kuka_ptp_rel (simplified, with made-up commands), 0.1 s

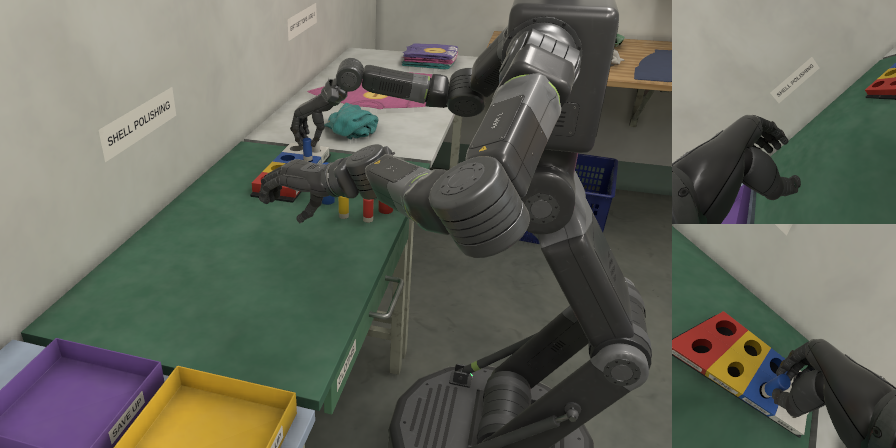R joints 31 28 -20 78 29 -60 9, 589 -296 871, 6 2 -100, 100 6 6, 18, tips 15 30 124, 21 63 126, 4 62 125, -12 57 122, -27 59 109. L joints 22 76 -52 130 -8 -38 80, 425 256 982, 47 -12 -87, -85 22 -49, 51, tips 15 -14 124, 21 -80 126, 4 -79 126, -12 -80 121, -28 -82 109. Torso joints 381. Base. Camera 11 1246 1553, 27 -83 -50, -95 -30 -1

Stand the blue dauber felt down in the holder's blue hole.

R: PTP_REL {A1 -0.01, A2 -0.16, A3 -0.07, A4 -0.37, A5 -0.10, A6 0.34, A7 -0.07}
R: GRIP(2.7)
L: GRIP(50.8)
